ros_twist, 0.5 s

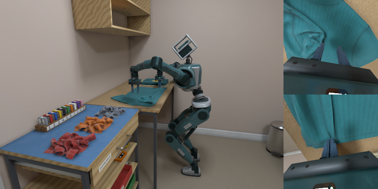R 350 -259 831, -1 0 -100, 100 -1 -1, 2. L 480 254 889, -1 0 -100, 100 -1 -1, 41. Base. Camera -39 1737 1303, 28 -92 -27, -96 -29 -2

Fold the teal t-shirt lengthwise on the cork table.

right_twist: {linear: {x: 0.046, y: 0.000, z: -0.004}, angular: {x: 0.00, y: 0.00, z: 0.00}}
right_gripper: {position: 0.000}
left_twist: {linear: {x: 0.000, y: 0.000, z: 0.000}, angular: {x: 0.00, y: 0.00, z: 0.00}}
left_gripper: {position: 0.041}
cmd_vel: {linear: {x: 0.000, y: 0.000}, angular: {z: 0.000}}
